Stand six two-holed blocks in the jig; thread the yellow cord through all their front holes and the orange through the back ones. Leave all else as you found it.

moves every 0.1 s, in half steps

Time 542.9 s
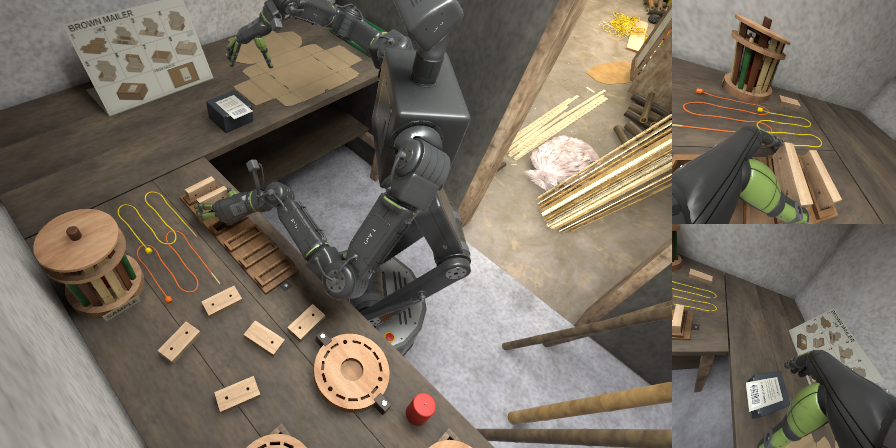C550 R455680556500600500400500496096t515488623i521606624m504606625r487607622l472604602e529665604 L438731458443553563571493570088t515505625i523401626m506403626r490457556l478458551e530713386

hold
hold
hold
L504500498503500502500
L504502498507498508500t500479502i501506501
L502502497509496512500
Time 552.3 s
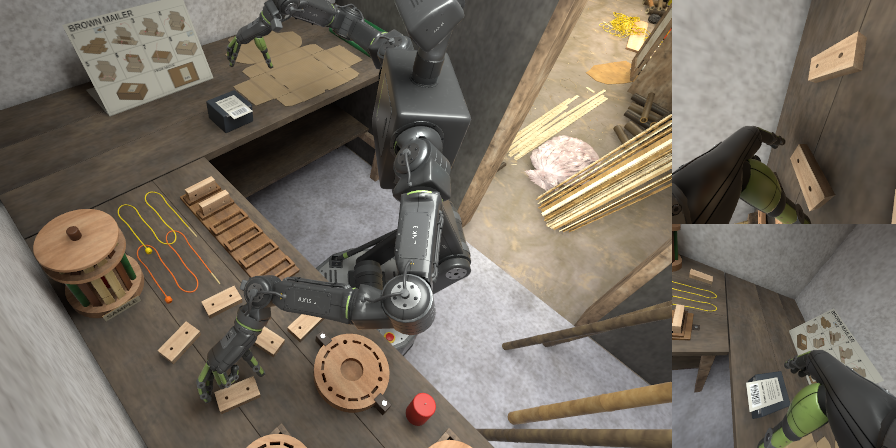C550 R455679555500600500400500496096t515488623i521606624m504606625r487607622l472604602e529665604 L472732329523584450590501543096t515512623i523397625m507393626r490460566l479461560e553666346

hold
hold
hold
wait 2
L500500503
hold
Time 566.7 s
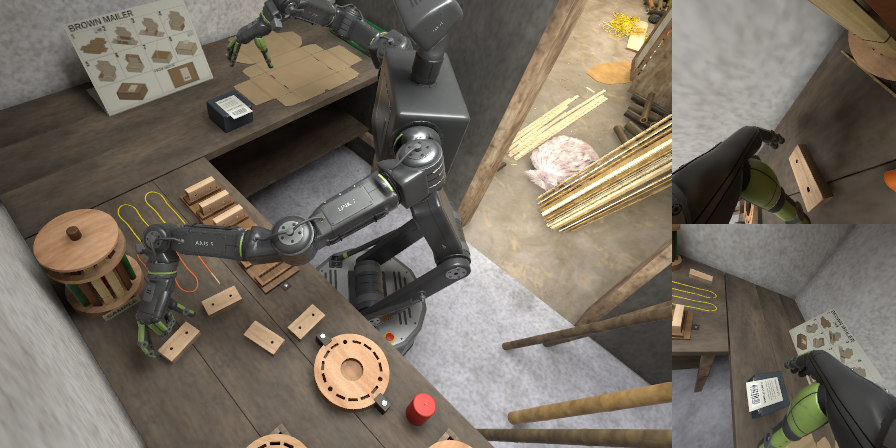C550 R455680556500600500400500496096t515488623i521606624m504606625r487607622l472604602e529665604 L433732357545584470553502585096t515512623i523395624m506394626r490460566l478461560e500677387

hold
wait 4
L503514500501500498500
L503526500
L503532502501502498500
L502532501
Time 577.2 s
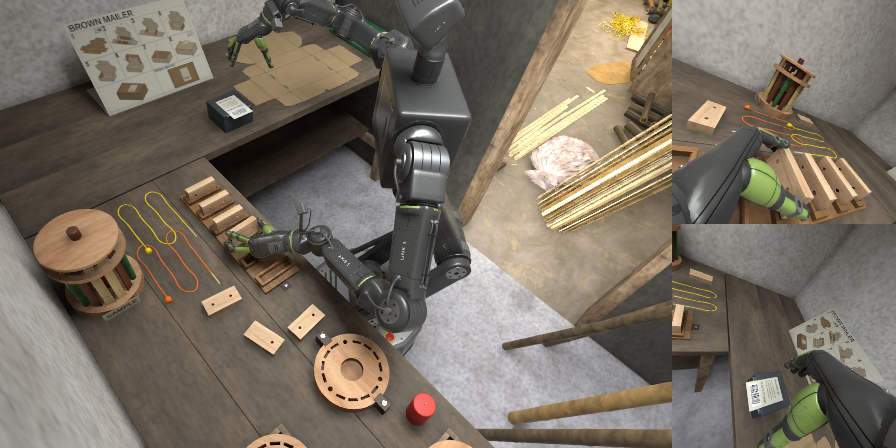C550 R455680556500600500400500496096t515488623i521606624m504606625r487607622l472604602e529665604 L463732433434537566572505569083t517502626i529407628m505401626r490457556l478458551e558702362

L502508494508498503500e518512506
L502506494
L502508497504498498500
L502508497
hold
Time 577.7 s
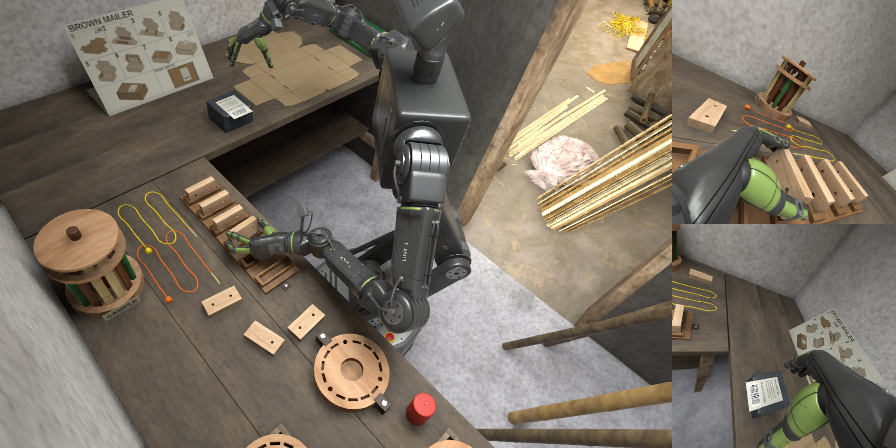C550 R455680556500600500400500496096t515488623i521606624m504606625r487607622l472604602e529666604 L463731433433533566571504570082t517501626i528408628m505402626r490457556l478458551e561704363

L502506497500498497500
L501500498497498498500
L500494500492500497500e500500500
L498490503485500496500t499482502i497500500m502514500e498504503
L497492508482500497500
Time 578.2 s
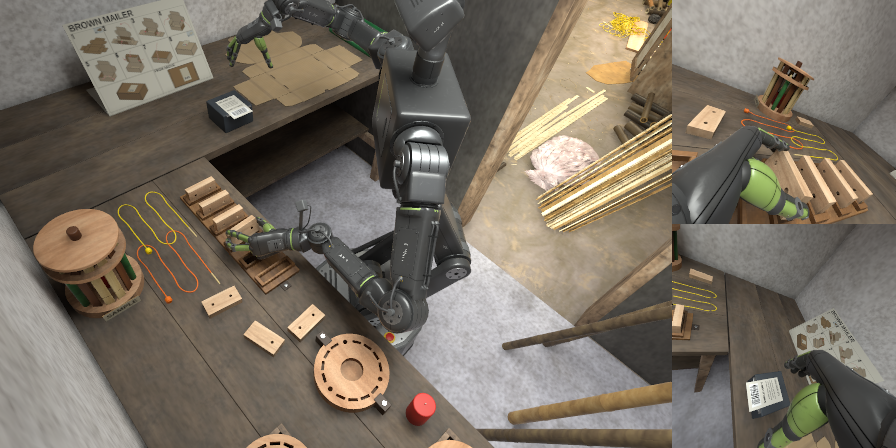C550 R455680556500600500400500496096t515488623i521606624m504606625r487607622l472604602e529665604 L463730433433540563571508570080t517501626i526410628m504401626r490457556l478458551e561704363

L496496509482500497500
L497500508485500496500
L499502504491500498500
hold
Lt498483501i499499499
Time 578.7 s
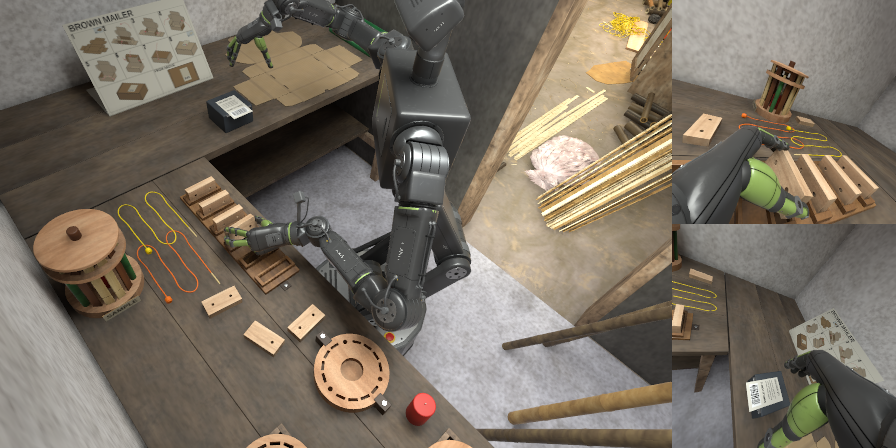C550 R455680556500600500400500496096t515488623i521606624m504606625r487607622l472604602e529665604 L462730434434547559571513569080t517500626i526410628m504401626r490457556l478458551e557705364

hold
L501502498500500503500
L503502500498502506500
L503506500497504508500i500497499m501515499
L503508500
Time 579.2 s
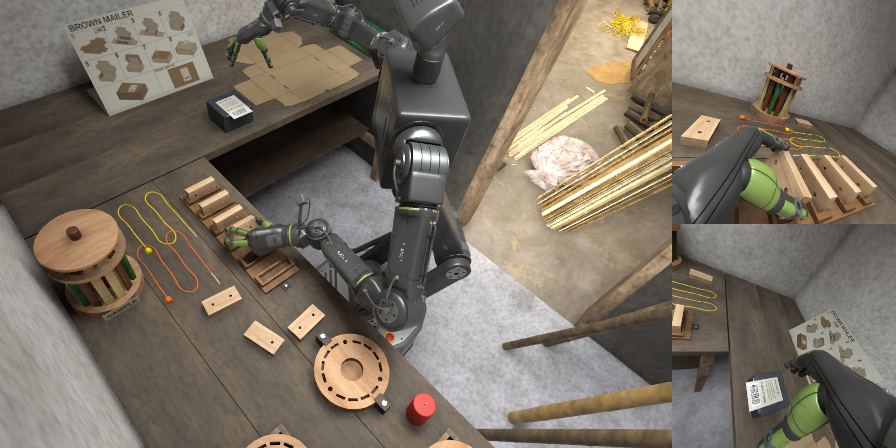C550 R455680556500600500400500496096t515488623i521606624m504606625r487607622l472604602e529665604 L462731434434546559572517567080t516500626i526410628m505401626r490457556l478458551e558705364

L503510500500502503500
L503512500
L501514498
L501512498
L502510497
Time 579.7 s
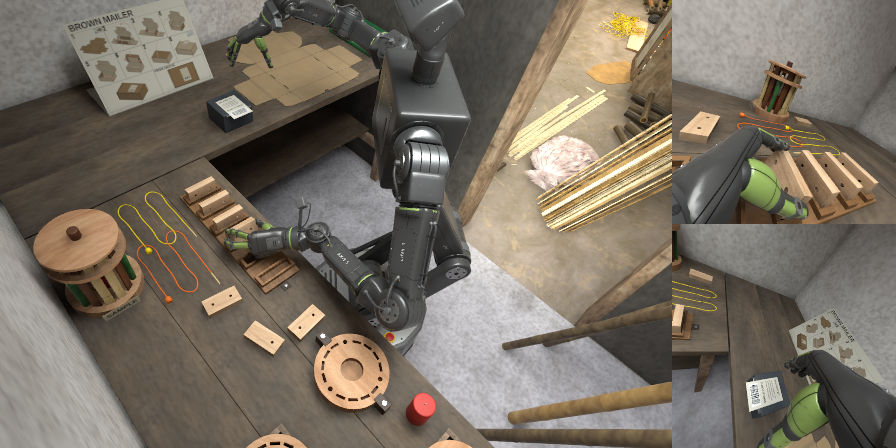C550 R455680556500600500400500496096t515488623i521606624m504606625r487607622l472604602e529665604 L462733435434545560572517567080t517500626i526410628m504401625r490457556l478458551e559707365

L506508495
L508506493
L507504490
L510504490t496483501i500497499
L508504493
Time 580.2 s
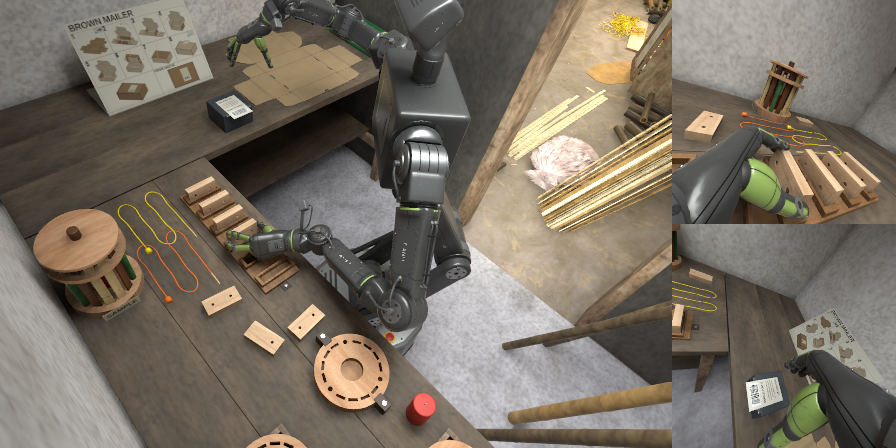C550 R455680556500600500400500496096t515488623i521606624m504606625r487607622l472604602e529665604 L463734433434545560572517567080t517500626i527410628m504401625r490457556l478458551e561706365

hold
hold
Lt498491501i500498500m501508500
Lt501500500i500499500m500501500
Lt500502500i500498500m500498500
Lt500504499m500496500
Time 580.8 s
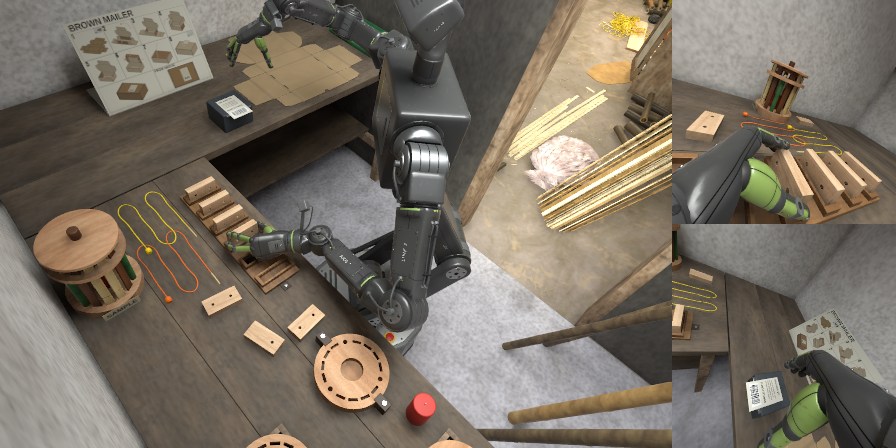C550 R455680556500600500400500496096t515488623i521606624m504606625r487607622l472604602e529665604 L463734433434545560572517567084t517503626i527409628m504399625r490457556l478458551e561706365

hold
hold
Lt500501500
hold
hold
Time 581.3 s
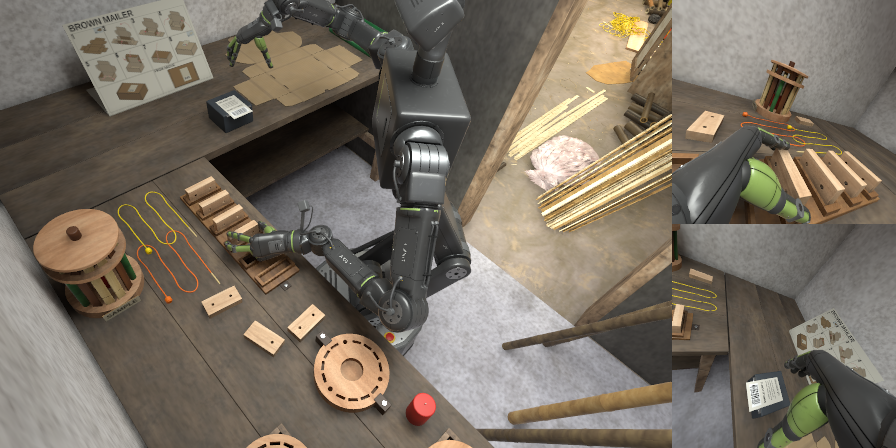C550 R455680556500600500400500496096t515488623i521606624m504606625r487607622l472604602e529665604 L463734433434545560572517567087t517505625i527409628m504396625r490457556l478458551e561706364

hold
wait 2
L502496497
L505482496
L508464493t499503499i499494499m501498500r500501502l500501502
L510446490t499505499i498490498r500503503l500501503e492466474
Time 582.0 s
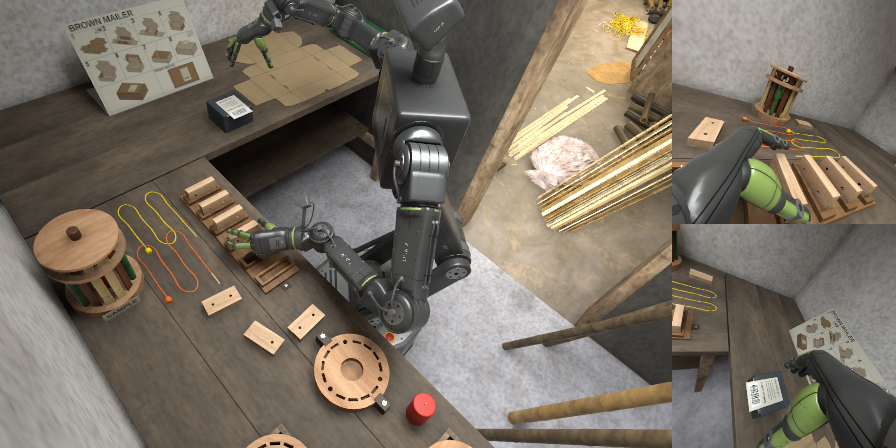C550 R455680556500600500400500496096t515488623i521606624m504606625r487607622l472604602e529665604 L464728432434545560572517567091t517506625i526406628m505395625r490458557l478459552e561704363

L509434482497502500500t498506498i498489497m501498500r500502506l501503504e488450463
L506428469494506498500i498491498m501499500r500501504l501501505e488428453
L504428455489510494500t499503499i499494498r500500503e492402444
L500434440486516492500i499497499m501500500r500500502l500500503e500370440
L497450433484518491500r500500502
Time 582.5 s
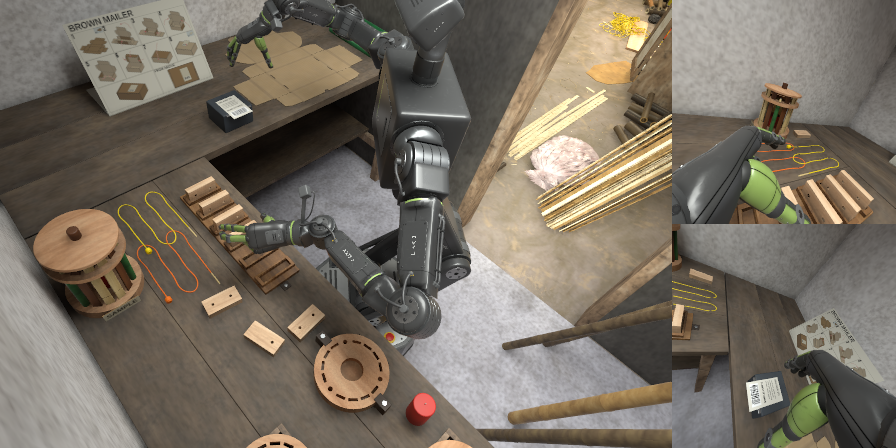C550 R455680556500600500400500496096t515488623i521606624m504606625r487607622l472604602e529665604 L465710421442554561579519558096t515512623i524396625m506394625r490460563l478461558e559681350

L496468432486518492500r500500502l500500502
L498482443489514494500r500500502
L498490459492508497500r500500502
L500496477494504498500
hold
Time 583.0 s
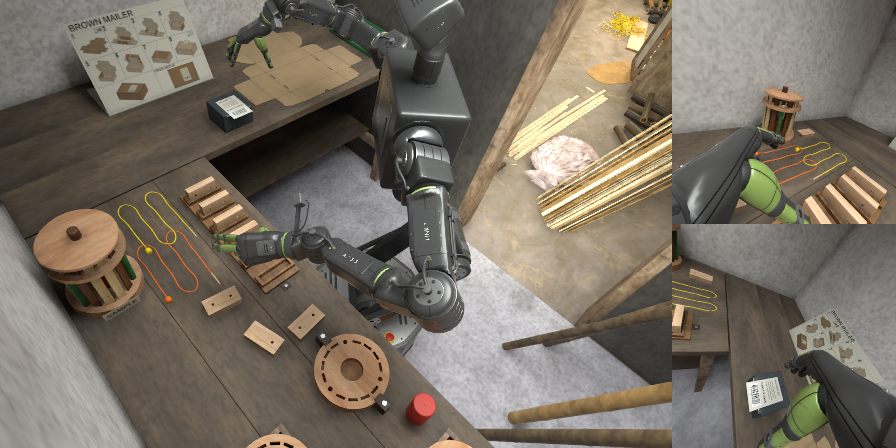C550 R455680556500600500400500496096t515488623i521606624m504606625r487607622l472604602e529665604 L465706409450561561585520549096t515512623i524396625m506394625r490460566l478461559e563659344

L501502498500500500500
hold
hold
B500499502
B501495510
B502489521
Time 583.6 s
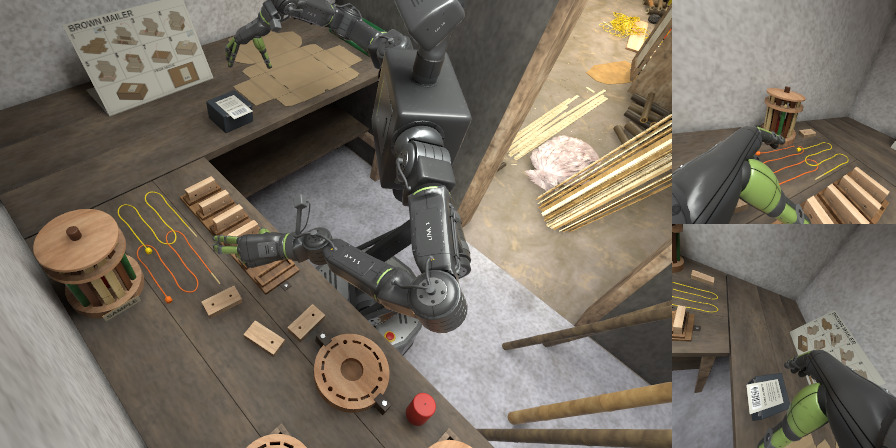C550 R453679554500600500400500494096t515488623i521606624m504606625r487607622l472604602e528665604 L466706408449561560584520551096t515512623i524396625m506394625r490460566l478461559e564659345

B503483532
B504478542
B505473551
B506469559
B507466566
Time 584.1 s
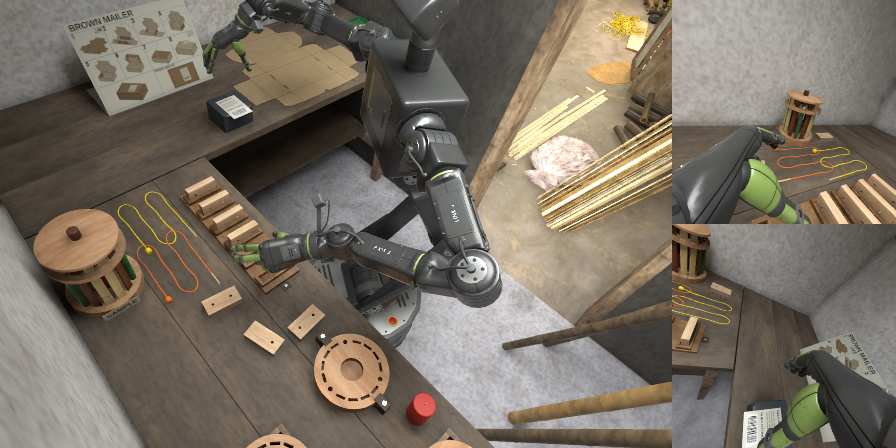C550 R437679544500600500403500476096t515488623i521606624m504606625r487607622l472604602e504665607 L477706403438561550573520566096t515512623i524396625m506394625r490460566l478461559e584659358

B507463571
B508461575
B509460578
B509460579
B509460578
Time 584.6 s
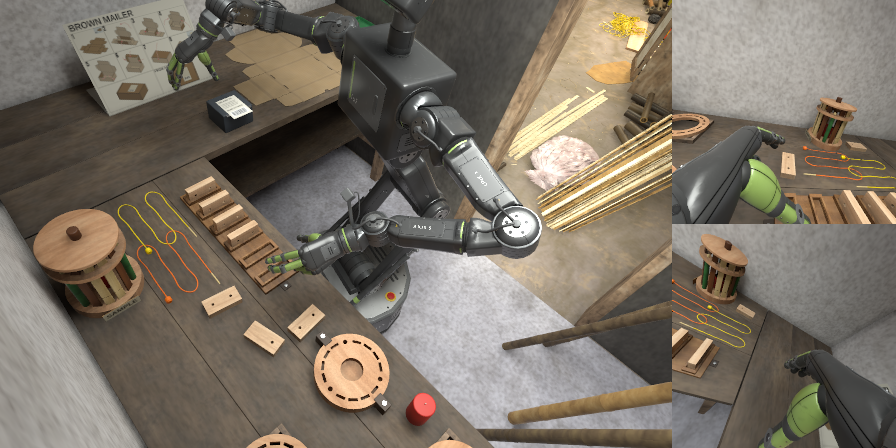C550 R417680523500600500414500449096t515488623i521606624m504606625r487607622l472604602e464665603 L496706399427561530551520584096t515512623i524396625m506394625r490460566l478461559e611659386

B508461575
B508463572
B507465567
B506469559
B505473551
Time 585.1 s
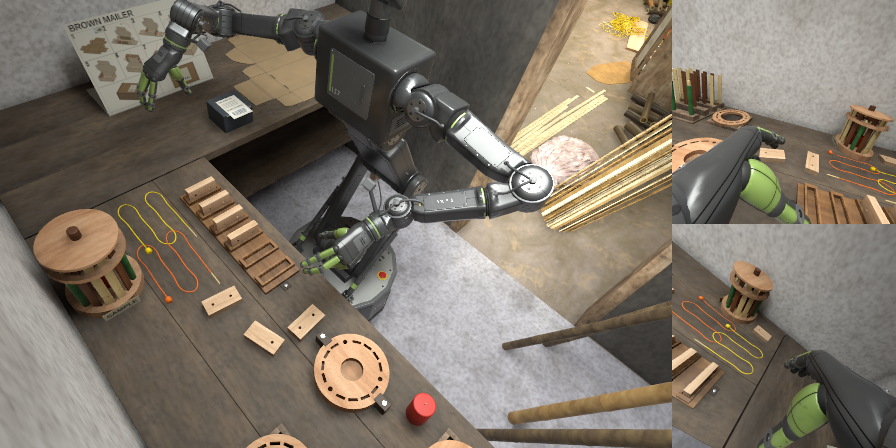C550 R405680501500600500430500429096t515488623i521606624m504606625r487607622l472604602e429665588 L512706401422561510528520594096t515512623i524396625m506394625r490460566l478461559e628659418

B504478542
B503483533
B502489522
B501495511
hold
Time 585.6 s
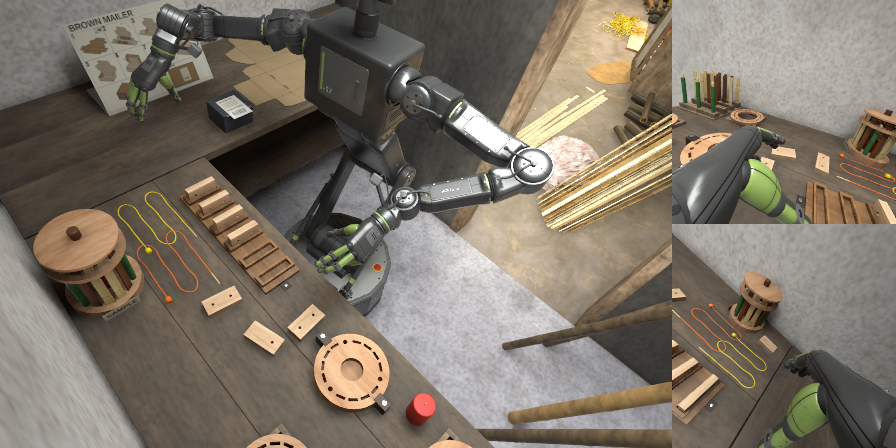C550 R402680492500600500436500423096t515488623i521606624m504606625r487607622l472604602e416665580 L518706402421561503519520596096t515512623i524396625m506394625r490460566l478461559e632659433

hold
hold
hold
hold
L498502499498500496500
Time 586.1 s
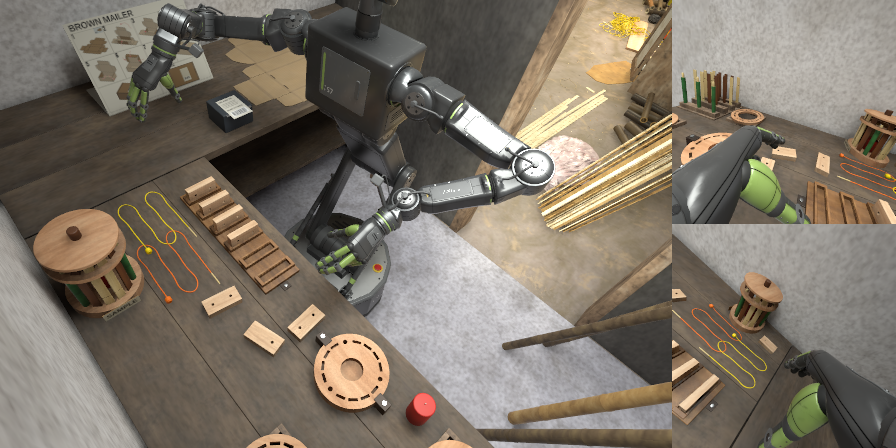C550 R403680492500600500436500423096t515488623i521606624m504606625r487607622l472604602e416665580 L518706402421561503520520596096t515512623i524396625m506394625r490460566l478461559e632659432

L496504495496502489500
L496504489493504482500
L494506485490504477500
L492508484486506472500
L489510482487506468500
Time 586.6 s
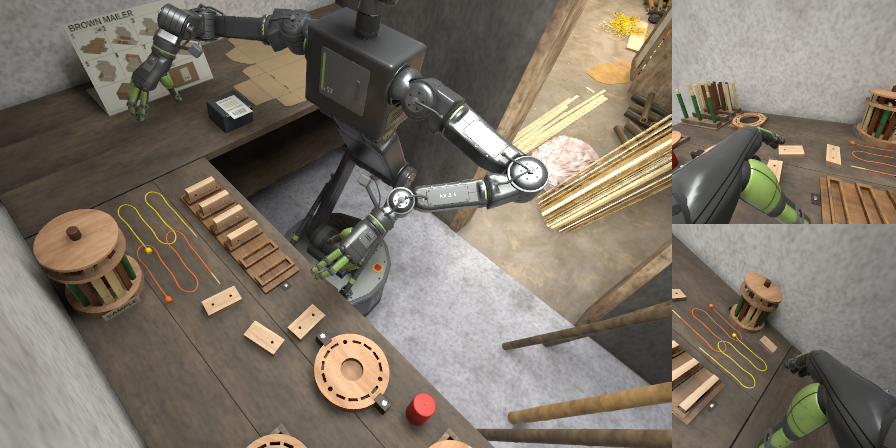C550 R403680492500600500436500423096t515488623i521606624m504606625r487607622l472604602e416665580 L517708398436577500528523593096t515512623i524396625m506394625r490460566l478461559e630664431

L489508482487506468500
L489508484485508466500
L489510484485508466500
L488510483486506465500
L488510483486506465500
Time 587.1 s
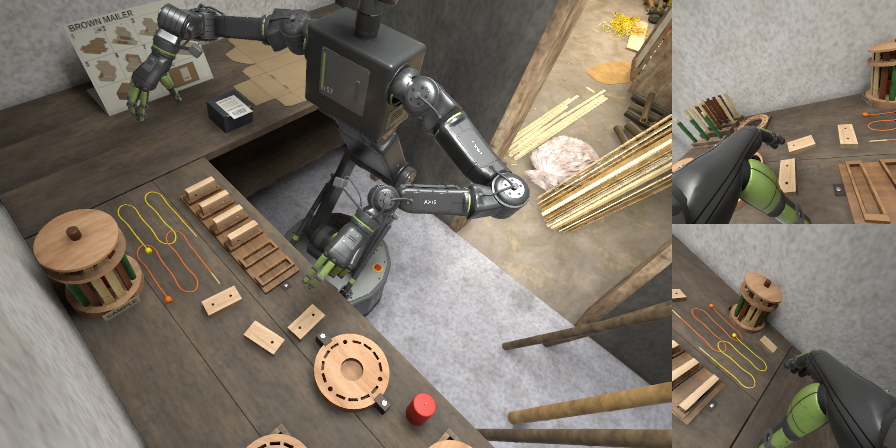C550 R403680492500600500436500423096t515488623i521606624m504606625r487607622l472604602e416665580 L515711392463593494541522589096t515512623i524396625m506394625r490460566l478461559e621673425

L488510483485508466500
L489512482487506468500
L487512480487506468500
L487512480485506466500
L487512480485506466500
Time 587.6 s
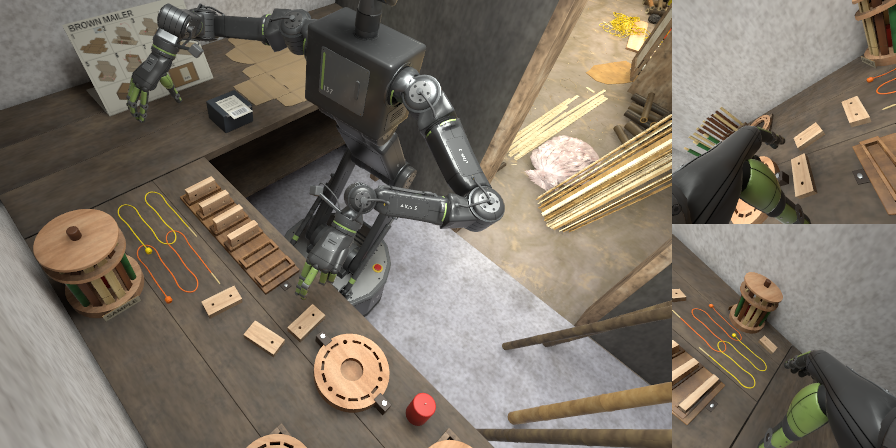C550 R403680492500600500436500423096t515488623i521606624m504606625r487607622l472604602e416665580 L512714386494598484552517583096t515512623i524396625m506394625r490460566l478461559e607679419

L487514480487506468500
L487514480487508468500
L489516482487508468500
L489516482487506468500
L489518482484506468500
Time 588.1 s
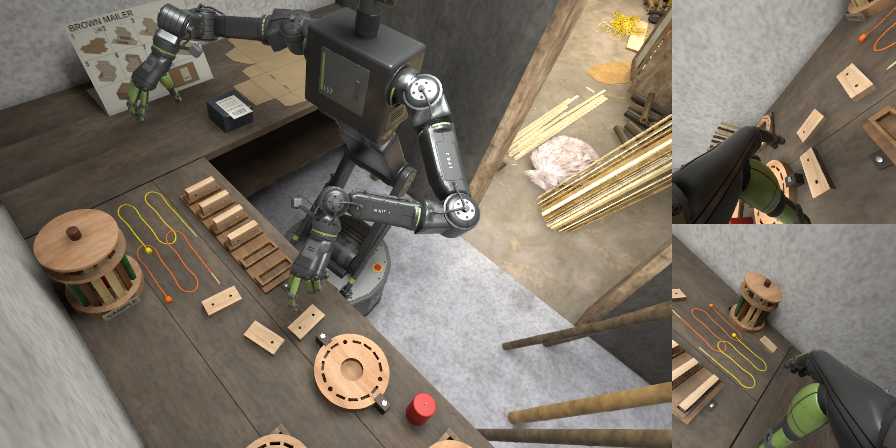C550 R403680492500600500436500423096t515488623i521606624m504606625r487607622l472604602e416665580 L510718380523593472562508578096t515512623i524396625m506394625r490460566l478461559e592682415

L489518484486506469500
L491520486487506470500
L491526486488506473500
L492544484492504484500e470506500
L494556481
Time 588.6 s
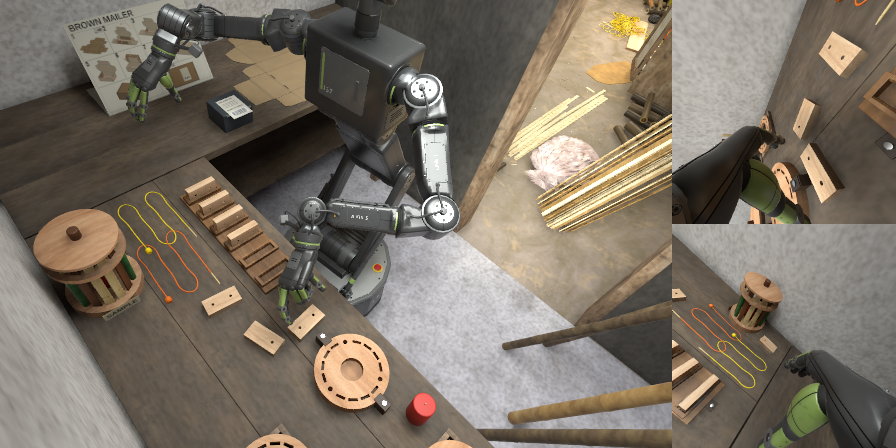C550 R402680492500600500436500423096t515488623i521606624m504606625r487607622l472604602e416665580 L508726375541583462566501575096t515512623i524396625m506394625r490460566l478461559e581683414

L498550483500500500500
L499538492
L500520497
hold
hold
hold
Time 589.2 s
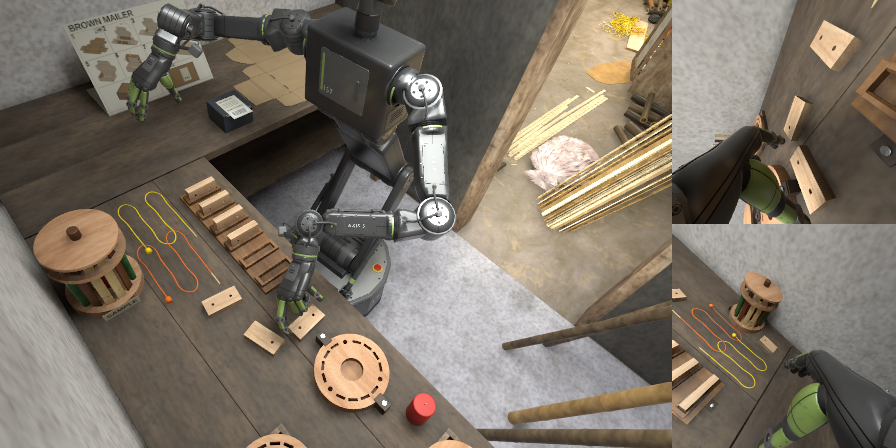C550 R403680492500600500436500423096t515488623i521606624m504606625r487607622l472604602e416665580 L507732373541583463566501575096t515512623i524396625m506394625r490460566l478461559e580686415

L504514501
L506526502501500498500
L503534502
L502534501
L502532501
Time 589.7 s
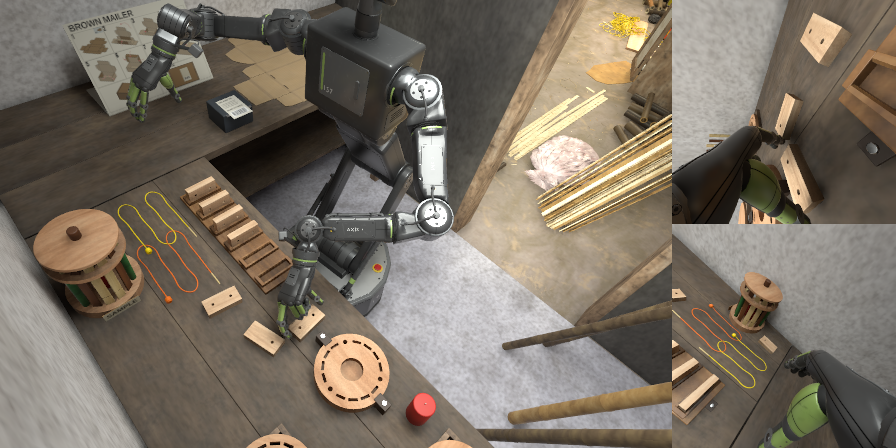C550 R403680492500600500436500423096t515488623i521606624m504606625r487607622l472604602e416665580 L507739374542583463566500575096t515512623i524396625m506394625r490460566l478461559e579689416

L502526501
L503516502
hold
hold
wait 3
L501500498
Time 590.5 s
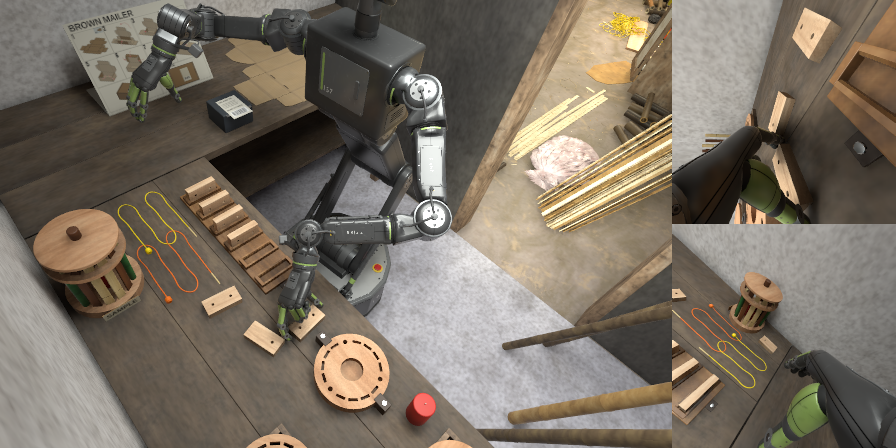C550 R402680492500600500436500423096t515488623i521606624m504606625r487607622l472604602e416665580 L507742374542583463566500575096t515512623i524395625m506394625r490460566l478461559e579690417

hold
hold
hold
Lt500496501i500505501m500505500
Li500505501
Lt500496501m500505500
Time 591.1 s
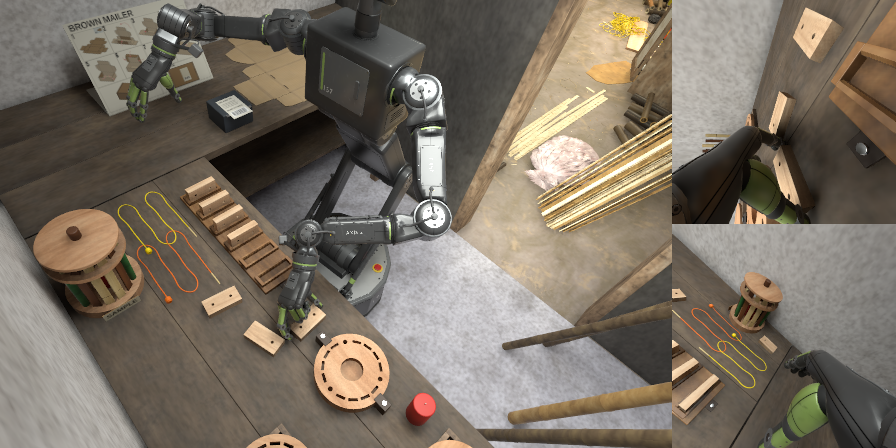C550 R403680492500600500436500423096t515488623i521606624m504606625r487607622l472604602e416665580 L507742373542583463566500575096t515511623i523401626m506398625r490460566l478461559e579690417

Lt500497501i500496499m500505500
Lm500505500
Lm500505500
Lm500505500
Lm500501500
Lt500493502i500502501m500502500
Lt500487502i500505501m500505500r500500497l501500498
